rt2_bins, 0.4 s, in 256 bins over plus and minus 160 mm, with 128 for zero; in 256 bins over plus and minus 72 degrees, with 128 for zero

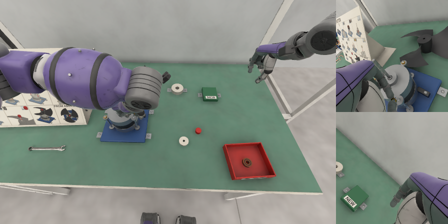R 530 -268 203, 0 0 -100, 97 23 0, 22, tips 15 21 124, 15 73 126, 7 43 74, -10 40 66. L 378 142 126, 2 -7 -100, -43 -90 6, 0, tips 18 -34 107, 19 -55 108, 6 -43 68, -10 -41 60. Base. Head 4 55. Camera 114 5 537, 57 4 -82, 8 -100 0

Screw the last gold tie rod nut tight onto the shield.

0 128 128 128 128 128 128 195 128 128 128 128 128 128 128 128 128 128 128 128 132 137 112 129 128 146 254 128 128 128 128 128 128 128 128 128 128 128 128 128 128 128 128 128
